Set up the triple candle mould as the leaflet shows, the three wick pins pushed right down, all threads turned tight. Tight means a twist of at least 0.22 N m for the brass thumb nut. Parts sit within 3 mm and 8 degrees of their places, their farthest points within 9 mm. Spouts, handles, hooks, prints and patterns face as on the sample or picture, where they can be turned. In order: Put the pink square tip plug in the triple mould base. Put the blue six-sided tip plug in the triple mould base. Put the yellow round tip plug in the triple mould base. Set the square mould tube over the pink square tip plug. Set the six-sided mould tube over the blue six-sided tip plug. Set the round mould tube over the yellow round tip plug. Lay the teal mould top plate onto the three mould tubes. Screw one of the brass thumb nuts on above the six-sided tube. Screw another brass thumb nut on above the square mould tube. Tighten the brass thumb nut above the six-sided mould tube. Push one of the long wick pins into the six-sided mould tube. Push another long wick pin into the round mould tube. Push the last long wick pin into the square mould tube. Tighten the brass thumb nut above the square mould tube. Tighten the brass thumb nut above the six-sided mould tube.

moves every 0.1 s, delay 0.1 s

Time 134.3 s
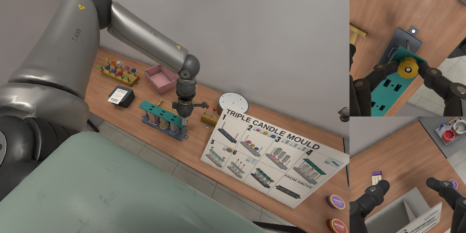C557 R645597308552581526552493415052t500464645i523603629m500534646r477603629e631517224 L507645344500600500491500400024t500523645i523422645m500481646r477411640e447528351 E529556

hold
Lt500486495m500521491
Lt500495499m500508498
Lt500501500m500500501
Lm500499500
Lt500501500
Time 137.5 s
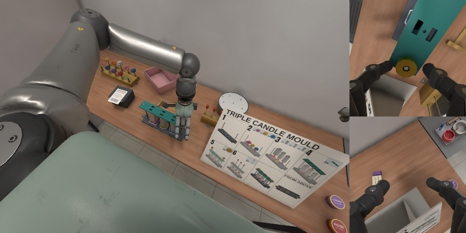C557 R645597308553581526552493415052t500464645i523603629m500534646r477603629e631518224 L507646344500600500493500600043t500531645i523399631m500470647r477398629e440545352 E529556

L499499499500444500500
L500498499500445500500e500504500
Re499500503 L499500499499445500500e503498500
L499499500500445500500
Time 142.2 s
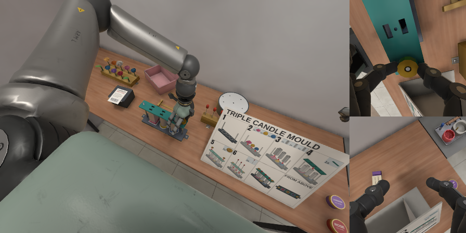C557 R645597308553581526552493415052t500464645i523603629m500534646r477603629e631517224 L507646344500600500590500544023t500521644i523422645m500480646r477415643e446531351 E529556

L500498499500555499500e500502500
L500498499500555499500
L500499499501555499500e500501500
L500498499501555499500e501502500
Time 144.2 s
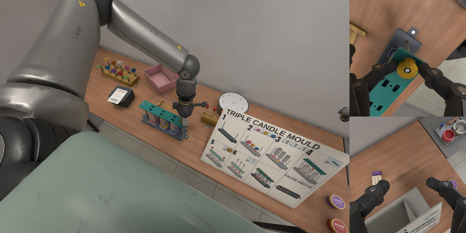C557 R645597308552581526552493415052t500464645i523603629m500534646r477603629e631517224 L507645344500600500499500400028t500524644i523422645m500477647r477415643e448527350 E529556

Lt500509501i500486492m500493500r500490493
Lt500506501i500484491r500491494
L498500499500496500500t500502501i500487491r500489492
L498500499500477501500i500489492r500491493
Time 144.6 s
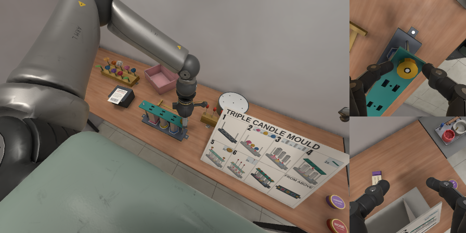C557 R645597308552581526552493415052t500464645i523603629m500534646r477603629e631517224 L507645344500600500500500400042t500531645i523407637m500471646r477406637e448527351 E529556

L499499499500457501500i500495496r500495496e498507502
L499499500500447500500r500496497
L499500500500446500500i500496496r500497497
L499500500500445500500i500497497
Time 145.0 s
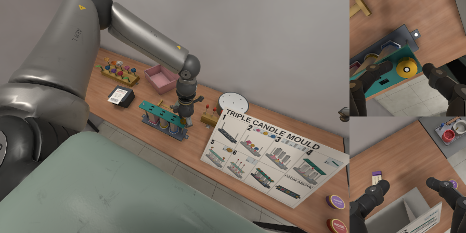C557 R645597308552581526552493415052t500464645i523603629m500534646r477603629e631517224 L507645344500600500559500419042t500530645i523400632m500471646r477400632e445531351 E529556

L499499499500445500500i500497497r500497497e498508501
L499499499500444500500r500496496
L499499499500445500500r500497497
L499499500500445500500
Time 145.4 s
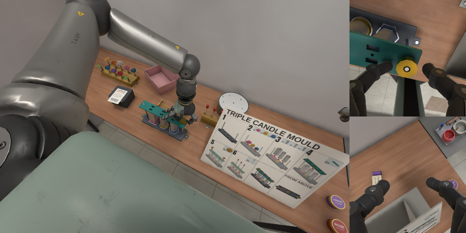C557 R645597308552581526552493415052t500464645i523603629m500534646r477603629e631517224 L507645344500600500599500488042t500530645i523401632m500471646r477401632e443535352 E529556

L499499500500444500500
L498500499499444500500r500497498e500508500
L498500499499445501500i500496496
L499499499500445501500r500496496
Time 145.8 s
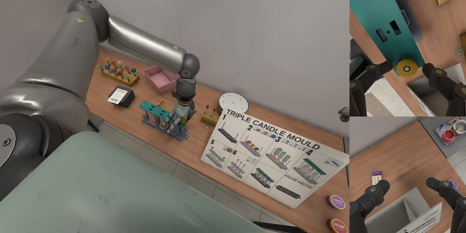C557 R645597308552581526552493415052t500464645i523603629m500534646r477603629e631517224 L507645344500600500576500565042t500530645i523401632m500471646r477400632e442539352 E529556

L500499499500445500500r500498498
L499499499500445500500
L499499500500444500500e499506500
L499499499500445500500
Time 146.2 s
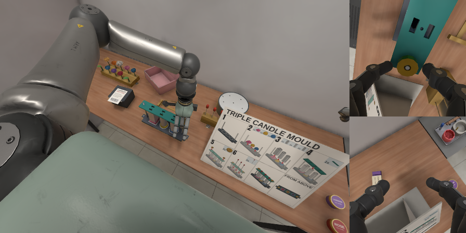C557 R645597308552581526552493415052t500464645i523603629m500534646r477603629e631517224 L507645344500600500504500600042t500530645i523400632m500471646r477398629e440543352 E529556

L499499499500445500500
L499500499500445501500e502502501
L499500499500445500500e503496500
L500499500500446500500
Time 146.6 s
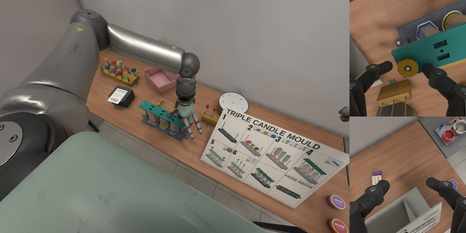C557 R645597308553581526552493415052t500464645i523603629m500534646r477603629e631517224 L507645344500600500430499571042t500530645i523400632m500471646r477398629e440544352 E529556

L499499499499444500500
Re500501501 L499499499499444500500e502498500
L498499500500446500500
Re500500501 L499499499500446500500e502501500
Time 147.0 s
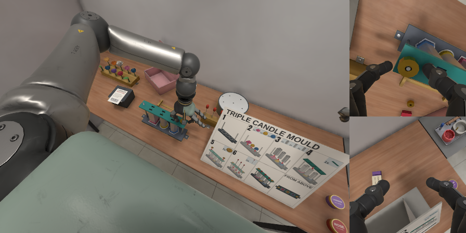C557 R645597308552581526552493415052t500464645i523603629m500534646r477603629e631517224 L507645344500600500400500497042t500530645i523400632m500471646r477398629e440544352 E529556

L499500498500444500500
L499499499500444501500
L499499500500448501500
L499499500500467500500
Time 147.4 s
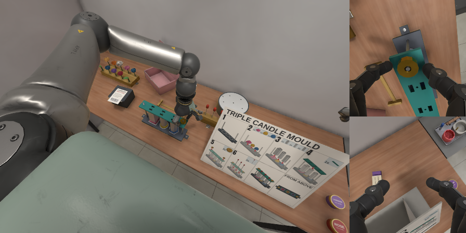C557 R645597308552581526552493415052t500464645i523603629m500534646r477603629e631517224 L507645344499600500434500425042t500530645i523400632m500471646r477398629e439547352 E529556

hold
hold
hold
L500500499500498500500t500496500i500497497m500503500
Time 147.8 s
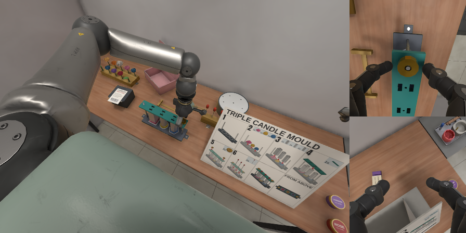C557 R645597308552581526552493415052t500464645i523603629m500534646r477603629e631517224 L507645344500600500449500414042t500530645i523400632m500471646r477398629e439548352 E529556

L500500499500496500500t500495500m500505500
L499500499500496500500t500495500e503498501
L499500499500496500500t500495500m500505500
Lt500495500m500505500
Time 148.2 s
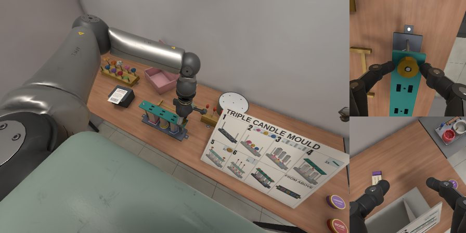C557 R645596308552581526552493415052t500464645i523603629m500534646r477603629e631517224 L507645344500600500455500411032t500525645i523401633m500475646r477398629e439547352 E529556

Lt500495500
Lt500499500m500505500
Lt500494498i500497497m500509497
Lt500482493i500499499m500527489r500505504
Lt500471486i500502502m500540477r500506505
L499499499500504500500t500468484i500505504m500543474r500506505
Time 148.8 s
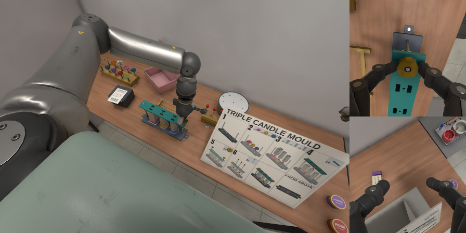C557 R645596308552581526552493415052t500464645i523603629m500534646r477603629e631517224 L507645344500600500455500411025t500522645i523402634m500480646r477400631e439547352 E529556

L499499499500522500500t500468484i500505504m500543474r500506505
L499499500500541499500i500505504r500506505
L499498500500550499500i500505503r500507505e503492500
L499498500501553499500r500507504
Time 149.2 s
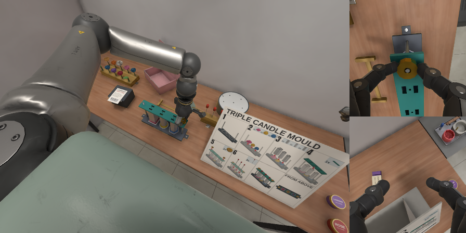C557 R645596308552581526552493415052t500464645i523603629m500534646r477603629e631516224 L507645344500600500423500436023t500521644i523408638m500480646r477407637e439545352 E529556

L500499500501553500500
L500499500500553500500i500505503r500506504e504491501
L500498500500554500500i500507504r500507504
L501498500500553499500
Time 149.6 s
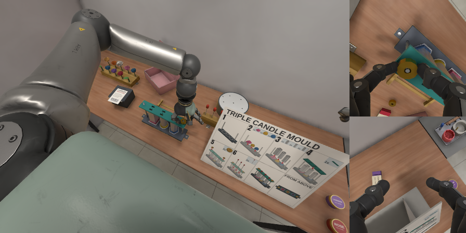C557 R645597308553581526552493415052t500464645i523603629m500534646r477603629e631517224 L507646344499600500400499509023t500521644i523413641m500480646r477414641e441543352 E529556

L501498500500553499500r500503501e504490500
L501498499500554499500i500503501r500502501
L502499499501554499500r500503501
L502498499501554499500i500503501
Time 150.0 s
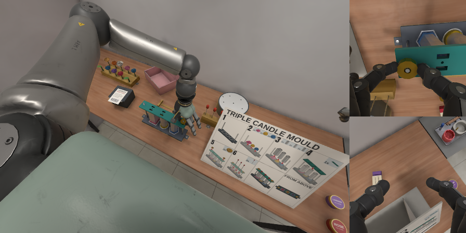C557 R645597308553581526552493415052t500464645i523603629m500534646r477603629e631517224 L507646344500600500437500577023t500521644i523419644m500480646r477419644e442540352 E529556

L502498498500553499500i500503501e507489499
L502499498500554500500
L502498498500553500500
L502498497500553499500
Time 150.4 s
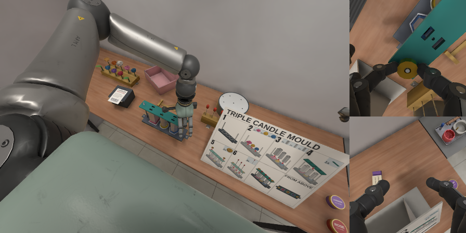C557 R645597308553581526552493415052t500464645i523603629m500534646r477603629e631517224 L506646344499600500510500599023t500521644i523422645m500480646r477422645e444535352 E529556

L502498497500553499500e506491499
L502498497500553499500
L502498496500554499500e509488498
L502498496500553499500e505495499
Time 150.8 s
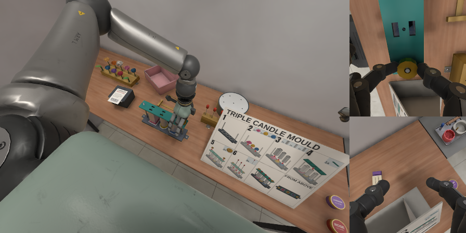C557 R645597308553581526552493415052t500464645i523603629m500534646r477603629e631517224 L506646344500600500577500563023t500521644i523422645m500480646r477422645e446531351 E529556

L501499496500553499500e501501500
L501498496500553499500e502500500
L501498496500554500500e500503501
L500499497500553500500
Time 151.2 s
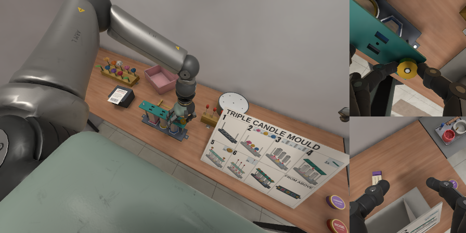C557 R645597308553581526552493415052t500464645i523603629m500534646r477603629e631517224 L507646344500600501599500489023t500521644i523422645m500480646r477422645e446531351 E529556

L500499497500553500500
L500498497500553499500e501501500
L499498497500553499500
L499499498500549500500
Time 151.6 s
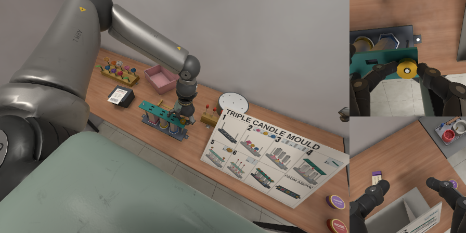C557 R645597308552581526552493415052t500464645i523603629m500534646r477603629e631517224 L507646344500600501562501422023t500521644i523422645m500480646r477422645e446530351 E529556

L499499498500531500500
L499498498499512500500
hold
hold
